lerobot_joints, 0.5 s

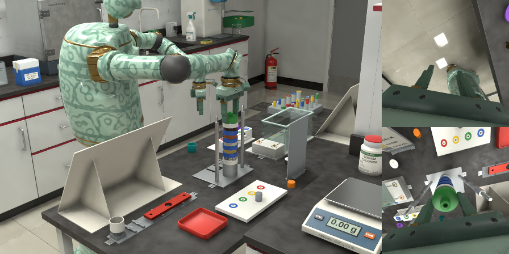R joints 103 39 -100 96 126 -101 128, 506 -195 246, 0 -1 -100, -65 -76 1, 56. L joints 76 74 -99 106 96 -75 66, 393 404 73, 1 0 -100, 15 -99 0, 55. Torso joints 340. Base. Camera 399 -1765 794, -2 94 -35, 100 2 -3
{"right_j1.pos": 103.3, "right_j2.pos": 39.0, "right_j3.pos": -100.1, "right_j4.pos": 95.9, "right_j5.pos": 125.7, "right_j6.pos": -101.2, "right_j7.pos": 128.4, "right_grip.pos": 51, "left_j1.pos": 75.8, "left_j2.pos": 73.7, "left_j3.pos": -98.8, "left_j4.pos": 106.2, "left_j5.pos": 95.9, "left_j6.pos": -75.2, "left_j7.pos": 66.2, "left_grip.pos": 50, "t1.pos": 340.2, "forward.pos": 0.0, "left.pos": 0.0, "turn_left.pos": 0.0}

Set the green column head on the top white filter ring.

{"right_j1.pos": 102.9, "right_j2.pos": 38.6, "right_j3.pos": -100.3, "right_j4.pos": 95.6, "right_j5.pos": 125.1, "right_j6.pos": -100.9, "right_j7.pos": 128.5, "right_grip.pos": 64, "left_j1.pos": 75.8, "left_j2.pos": 73.7, "left_j3.pos": -98.8, "left_j4.pos": 106.2, "left_j5.pos": 95.9, "left_j6.pos": -75.2, "left_j7.pos": 66.2, "left_grip.pos": 50, "t1.pos": 340.1, "forward.pos": 0.0, "left.pos": 0.0, "turn_left.pos": 0.0}
